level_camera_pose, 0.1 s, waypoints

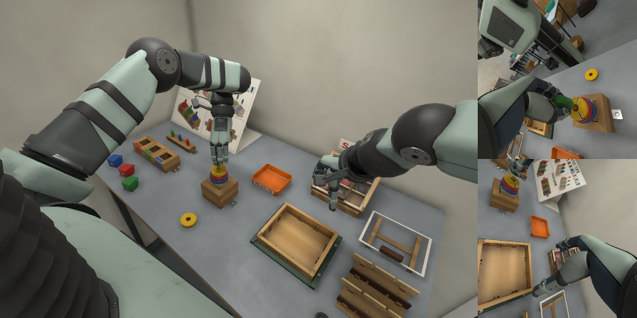R 192 376 352, 0 100 -1, -5 1 100, 81, tips 13 -9 104, 20 85 105, 5 88 105, -8 34 56. L -59 416 514, 0 100 -2, 3 2 100, 18, tips 14 -24 104, 18 -57 105, 3 -53 105, -10 -50 102. Base. Camera 577, 0 63 77, 100 0 0
R548594338500600499495501600081t500500500i500500500m500500500r500500500 L485604379500600498503502600018t500500500i500500500m500500500r500500500 B500500500

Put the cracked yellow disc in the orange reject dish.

R531594349500600500483500599065t500516502i500491501m500492500 L469600385500600498504502600003t502487497i499511497m500501500
